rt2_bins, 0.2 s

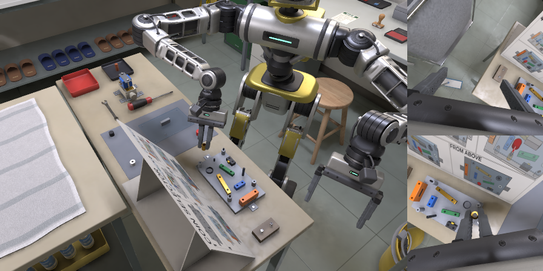R 452 -94 99, 40 8 -91, 21 -98 1, 13. L 551 299 181, 47 -5 -88, -11 -99 0, 110. Base. Camera 1008 202 803, -61 -33 -73, -47 88 0

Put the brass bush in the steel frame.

0 125 164 126 130 129 139 255 128 128 128 128 128 128 0 128 128 128
